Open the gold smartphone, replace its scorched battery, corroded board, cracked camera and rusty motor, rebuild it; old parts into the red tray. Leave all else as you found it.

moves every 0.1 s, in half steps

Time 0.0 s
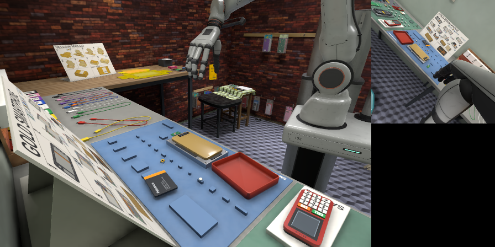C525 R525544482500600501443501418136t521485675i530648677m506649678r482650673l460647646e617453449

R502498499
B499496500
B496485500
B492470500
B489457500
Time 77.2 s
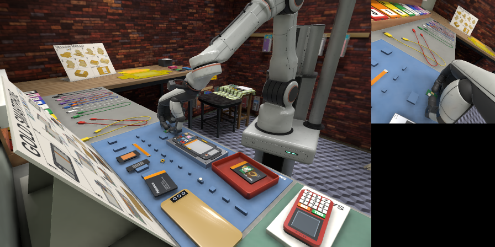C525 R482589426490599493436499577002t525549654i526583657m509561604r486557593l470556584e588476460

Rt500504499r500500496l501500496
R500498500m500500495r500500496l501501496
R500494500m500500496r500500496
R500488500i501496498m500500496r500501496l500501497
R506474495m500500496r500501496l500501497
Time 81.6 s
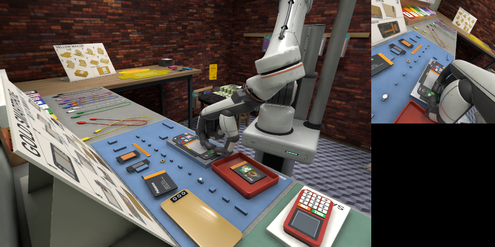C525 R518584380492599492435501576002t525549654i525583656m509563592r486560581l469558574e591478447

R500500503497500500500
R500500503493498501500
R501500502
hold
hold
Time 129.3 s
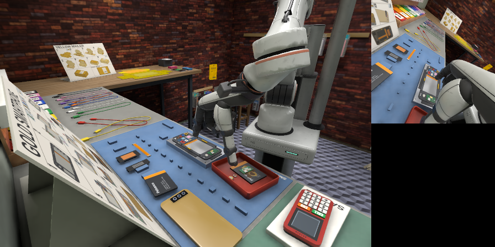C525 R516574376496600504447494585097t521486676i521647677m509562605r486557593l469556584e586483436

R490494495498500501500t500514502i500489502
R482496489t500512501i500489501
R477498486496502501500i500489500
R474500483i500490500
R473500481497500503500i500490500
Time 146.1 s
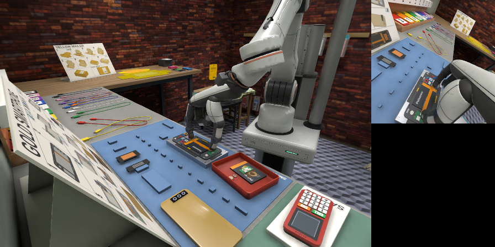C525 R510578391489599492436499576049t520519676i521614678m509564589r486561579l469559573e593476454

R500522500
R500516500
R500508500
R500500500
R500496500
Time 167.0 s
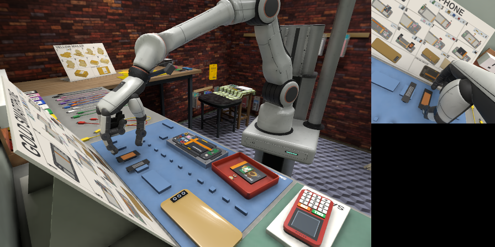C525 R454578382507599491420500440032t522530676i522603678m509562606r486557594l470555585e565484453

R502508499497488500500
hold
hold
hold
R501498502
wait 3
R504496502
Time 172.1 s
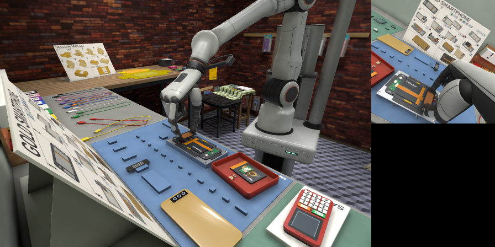C525 R498575401507599490423499436025t521535677i522597678m509564589r486561580l469559573e604474470

Rm500500501
R500500500
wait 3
R499504498500498500500
R499510498500496500500
R500512500500496500500
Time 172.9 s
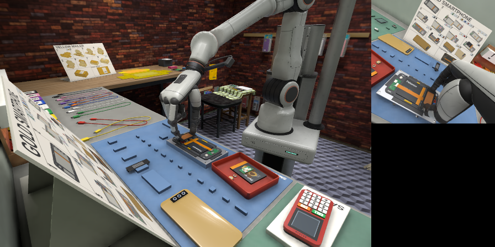C525 R498577400507599491424500435025t522535677i521597678m509564590r486561580l469559573e602474470

R501510502
R503506500
R504508499500504500500t500509498i501491498m500500499
R502514499500502500500t500511498i501489498
R502520499500498500500t501513498i501488498
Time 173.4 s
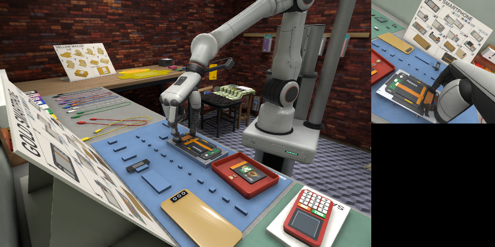C525 R498578400507599491424499435025t521535676i521597678m509564589r486561580l469559573e602474470

R501530502t502515497i502486497
R503542503t501517497i502485496
Rt501519496i502484496
R506538500502500499500t501519496
R506524500
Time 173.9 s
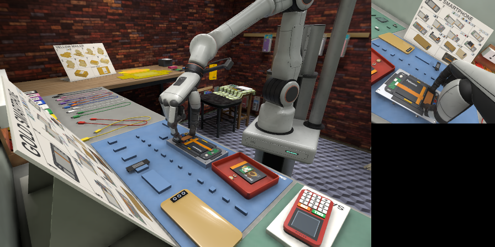C525 R497578400507599491424499435025t522534676i522596678m509564589r486561580l469559573e601474469

R506510500
R503502500
R503498500
hold
R500498500
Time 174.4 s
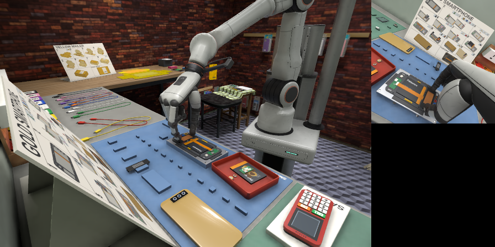C525 R498578400508599491424500434024t521535676i521597678m509564589r486561580l469559573e602474470

hold
hold
R501496502
hold
R500496500t501515497i502485496
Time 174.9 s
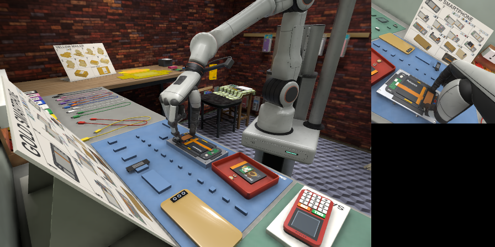C525 R498577400507599491424500435024t521535676i521597678m509564589r486561580l469559573e602474470

Rt501510499i502490498m500500499l500501499
Rt500508499i501492498
hold
Rm500500501l501500500
R501494502
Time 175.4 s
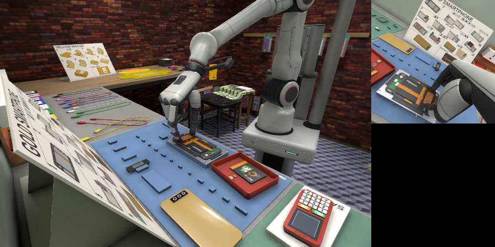C525 R498577400508599491424500435024t521535677i521597678m509564589r486561579l469560572e602474470

R501488502
hold
hold
hold
hold
R500504500500494500500
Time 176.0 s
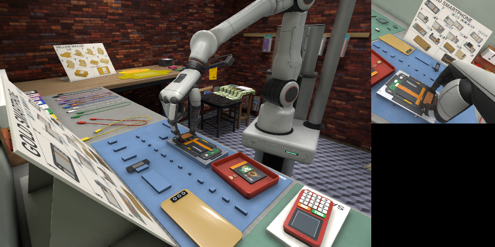C525 R498576400507599491424500435024t521535677i521597678m509564589r486561580l469560572e603474470

R497510500500488500500
R496512501500494500500
R498508501499502498500t501510498i502490498
R503506503500500500500t501509498i501492499
R504508502t501510498i501491498
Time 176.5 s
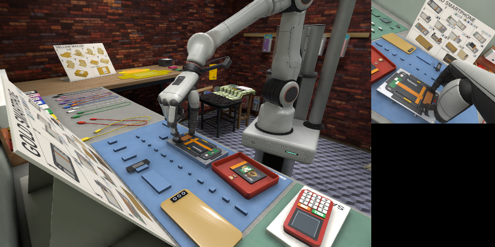C525 R497578401508599491427500431024t522535677i521597678m509564589r486561580l469560572e600474469

R506510500500500500500t500512497i501489497
R504512499500502500500t501513497i502487497
R503512497500500500500t500515497i502485497
R500516497499498498500t501517496i503484496
R503520500i503483496
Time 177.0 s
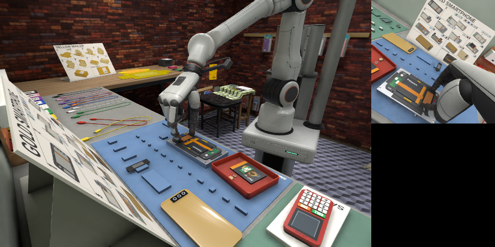C525 R497578401508599491427499431024t522534677i521596678m509564589r486561580l469560572e600474469

R504528505500502500500
R505544503
R507558502502498499500
hold
R507552499
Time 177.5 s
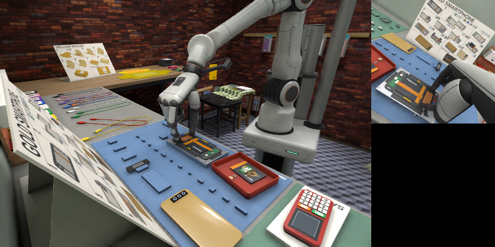C525 R497578401507599491427499432025t524534676i522596678m509564589r486561580l469560572e600474469

R507532499
R506510498
R506500498
R504494499
hold
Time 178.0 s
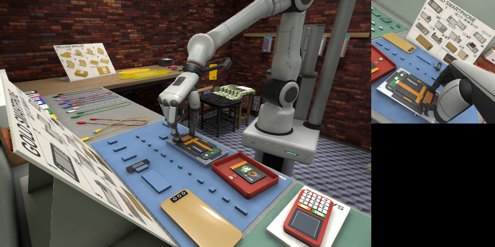C525 R497578401508599491427500432024t522535677i521597678m509564589r486561580l469560572e601474469

hold
hold
Rt500513497i502488497m500499503r500499502l501499502
Rt499504499i500497499m500499508r500499506l502497508
Rt499498500i500503500m500498514r500497512l501498508
Rt499497500i500503500r500498506l501498509
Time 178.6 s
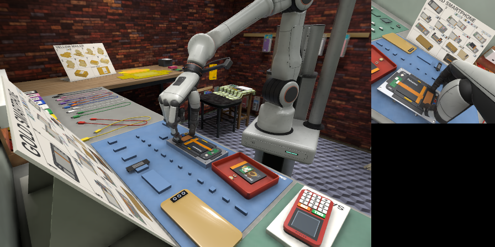C525 R497578401508599491427499432024t521534676i522598678m509561601r486558589l470557580e601474469

Ri500504500m499500507r500500503
R500498500i500501500m499501503r500500503l500499504
R500496500r500499504l500499502
R501492502m500500501r500500503
R501486502r500499502
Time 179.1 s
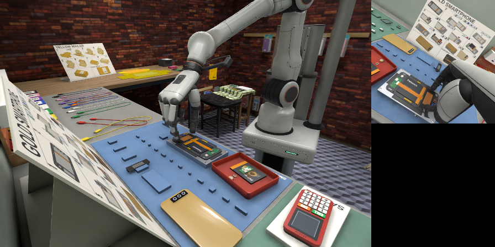C525 R497576401508599491427500431028t521532676i522601678m509562605r486558593l470555585e601474469

R501484502
R500488500
hold
hold
hold
R488498489t500497500i499502500
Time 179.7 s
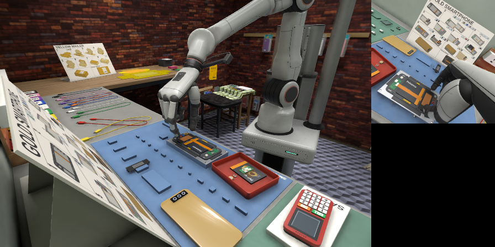C525 R497574401508599491427500431028t521532676i522601678m509562605r486557594l470555585e602474470

R472498474500502500500
R455500457500504500500t500498500i500502500
R446500446i500501500
R438498440500504500500
R434498436
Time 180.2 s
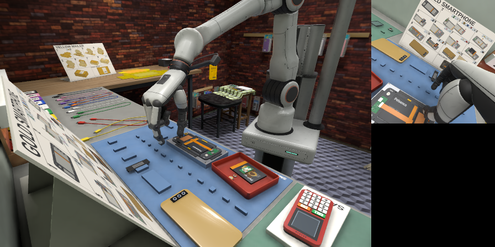C525 R485574388509599492426501433031t521530676i522603678m509562605r486557594l470555585e588476463

R432500434498504501500
R434500436497504503500
R439502442
R447506451498504504500
R464516468
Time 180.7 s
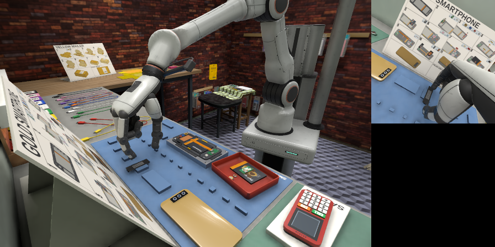C525 R467575372509599492424501435031t521530676i522603678m509562605r486557594l470555585e570482452

R483520483497504503500
R496514495
hold
R501498502
hold
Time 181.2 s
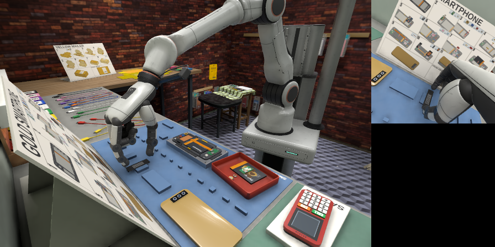C525 R465578370508599490423500437032t521530676i522603678m509562605r486557594l470555585e568484450

R501500502
R501508502
R500518500500502500500
R500518500
R500510500
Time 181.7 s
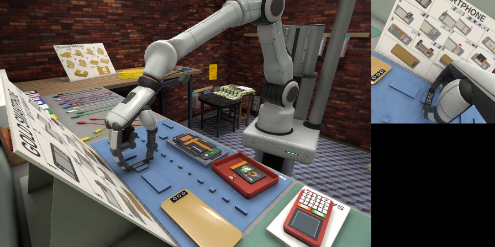C525 R465582369508599490422500437032t521530676i522603678m509562605r486557594l470555585e567484449

R501502502
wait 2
R501500502t500503500i499497500
Rt500505500i499495500
Ri500494500
Rt500505500i500493500
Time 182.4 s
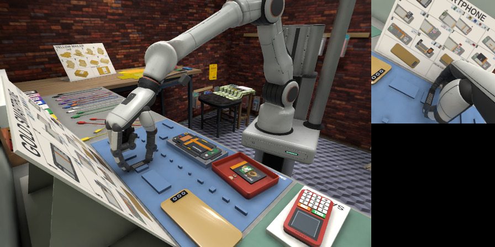C525 R464582369507599490422500437028t521532677i521601679m509562605r486557594l470555585e567484449

Rt500505500i500493500
Rt500504500i500493500
Rt500499500i500498499
Rt500505499i501492498m500500499r500500499l500500499
Rt501511498i502487497m500500496r500500496l501500496
Rt501516497i502482496m500499495
Rm500500495r500500496l501501496
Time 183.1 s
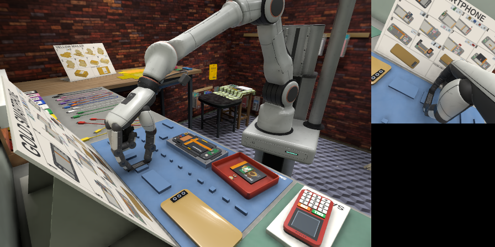C525 R464582369507599490422499437023t521535677i522597679m509561602r486557591l470555582e567484449

Rm500500495r500500496l501501496
R503500500m500500496r500500496
R503496500m500500496r500501496l500501497
R504490502t501516496m500500496r500501496l500501497
R508476503t501514497i502485497m500500496r499501496l500501497
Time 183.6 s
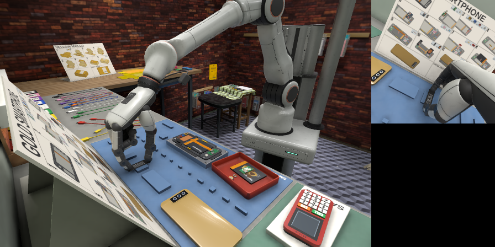C525 R465581369507599490422500437023t521534677i521596679m509562595r487557585l470557576e567484449

R518464506t500509498i501490498m500500496r499501496l500501497
R545466509t500507498i501492498m500501497
R570478514m500502498r500502498l500501498
R583488516t501509498i501491498r500502499
R589494518502498499500t501511498i501490498m500501499
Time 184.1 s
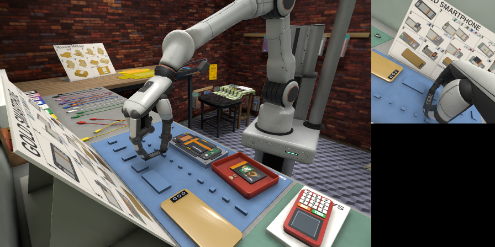C525 R478575372507599490422499437025t521533677i521596678m509563590r486559580l469559573e579478455

R594500517t501512498i501488497r499502499
R595500518t501514498i502487497
R595500518t501515497i502485496
R589498518t501517496i502484496
R584498517i502484496
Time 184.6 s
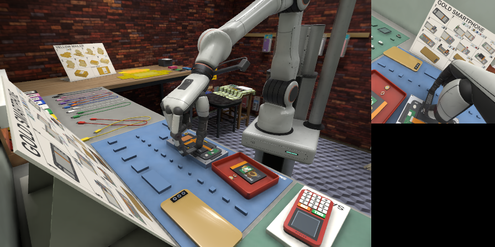C525 R503575376506599490422499437025t521534677i521596678m509564590r485561580l469559573e598474466

R576500514
R555502511502498499500
R535504507
R518502503
Rt501514497i502486496
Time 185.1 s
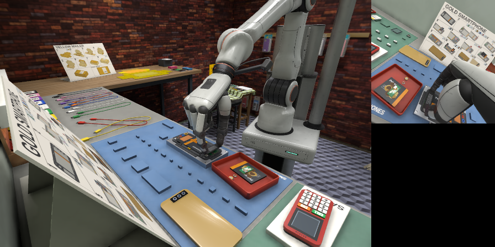C525 R517575379506599490423499436025t521534677i521596678m509564589r485561580l469559572e607474474

R498500501t501513497i502487497r500501499
Rt501508498i501492498m500501499
hold
Rm500500501r500500501
R500500500
